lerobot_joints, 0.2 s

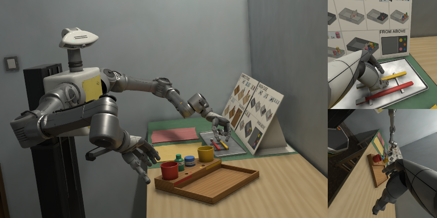R joints 17 85 0 73 132 -90 -109, 530 -619 966, 45 18 -87, -9 98 15, 104, tips 9 -10 133, 25 112 135, 6 113 135, -11 113 131. L joints 49 62 -68 112 35 -46 109, 679 194 825, 8 -57 -82, -94 -31 12, 11, tips 15 -31 134, 17 -71 135, 7 -47 81, -11 -43 71. Torso joints 648. Base. Camera 900 -1833 1416, -23 95 -20, 97 22 -10
{"right_j1.pos": 16.5, "right_j2.pos": 84.7, "right_j3.pos": -0.4, "right_j4.pos": 72.6, "right_j5.pos": 132.5, "right_j6.pos": -90.2, "right_j7.pos": -109.0, "right_grip.pos": 100, "right_thumb_x.pos": 8.8, "right_thumb_y.pos": -10.0, "right_thumb_z.pos": 133.1, "right_index_x.pos": 24.9, "right_index_y.pos": 112.4, "right_index_z.pos": 134.9, "right_middle_x.pos": 6.5, "right_middle_y.pos": 112.8, "right_middle_z.pos": 135.3, "right_ring_x.pos": -11.4, "right_ring_y.pos": 113.2, "right_ring_z.pos": 131.3, "left_j1.pos": 49.1, "left_j2.pos": 62.4, "left_j3.pos": -67.6, "left_j4.pos": 111.8, "left_j5.pos": 34.7, "left_j6.pos": -45.8, "left_j7.pos": 109.3, "left_grip.pos": 11, "left_thumb_x.pos": 15.4, "left_thumb_y.pos": -31.2, "left_thumb_z.pos": 134.3, "left_index_x.pos": 16.5, "left_index_y.pos": -70.5, "left_index_z.pos": 135.1, "left_middle_x.pos": 6.7, "left_middle_y.pos": -47.0, "left_middle_z.pos": 80.5, "left_ring_x.pos": -10.7, "left_ring_y.pos": -43.5, "left_ring_z.pos": 71.5, "t1.pos": 647.9, "forward.pos": 0.0, "left.pos": 0.0, "turn_left.pos": 0.0}

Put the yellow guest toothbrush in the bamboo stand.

{"right_j1.pos": 16.5, "right_j2.pos": 84.7, "right_j3.pos": -0.4, "right_j4.pos": 72.6, "right_j5.pos": 132.5, "right_j6.pos": -90.2, "right_j7.pos": -109.1, "right_grip.pos": 100, "right_thumb_x.pos": 8.8, "right_thumb_y.pos": -9.9, "right_thumb_z.pos": 133.1, "right_index_x.pos": 24.9, "right_index_y.pos": 112.2, "right_index_z.pos": 134.9, "right_middle_x.pos": 6.5, "right_middle_y.pos": 112.7, "right_middle_z.pos": 135.4, "right_ring_x.pos": -11.4, "right_ring_y.pos": 113.1, "right_ring_z.pos": 131.4, "left_j1.pos": 47.7, "left_j2.pos": 61.3, "left_j3.pos": -67.6, "left_j4.pos": 110.5, "left_j5.pos": 33.1, "left_j6.pos": -45.1, "left_j7.pos": 109.3, "left_grip.pos": 10, "left_thumb_x.pos": 15.4, "left_thumb_y.pos": -32.2, "left_thumb_z.pos": 134.3, "left_index_x.pos": 16.0, "left_index_y.pos": -70.8, "left_index_z.pos": 135.1, "left_middle_x.pos": 6.6, "left_middle_y.pos": -46.9, "left_middle_z.pos": 80.1, "left_ring_x.pos": -10.6, "left_ring_y.pos": -43.4, "left_ring_z.pos": 71.1, "t1.pos": 648.0, "forward.pos": -0.2, "left.pos": 0.0, "turn_left.pos": 0.0}
